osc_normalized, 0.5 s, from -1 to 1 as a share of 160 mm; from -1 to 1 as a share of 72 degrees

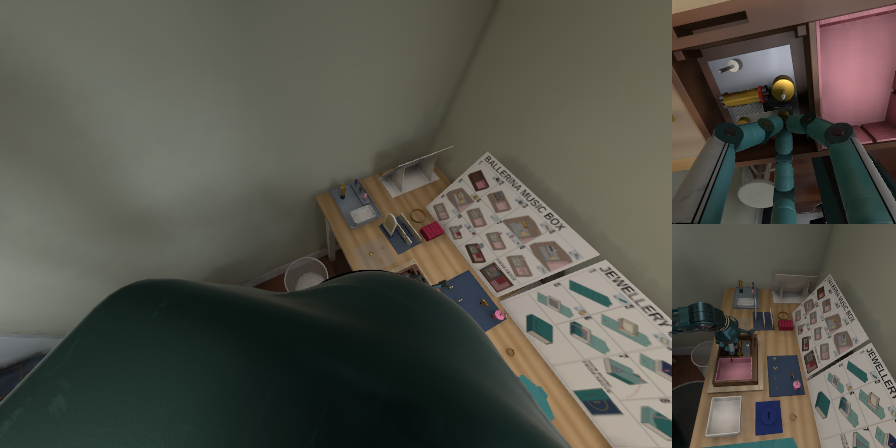R 311 -110 836, 0 0 -100, -98 -20 0, 5, tips 0 -10 153, 10 6 152, -9 5 153. Base. Camera 88 30 1607, 43 22 -88, 45 -89 0

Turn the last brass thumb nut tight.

[0.004, -0.001, -0.020, 0.001, -0.008, 0.282, 0.95, 0.000, -0.005, 0.006, 0.001, 0.000, 0.005, -0.007, 0.006, 0.005, 0.000, 0.000, 0.000]
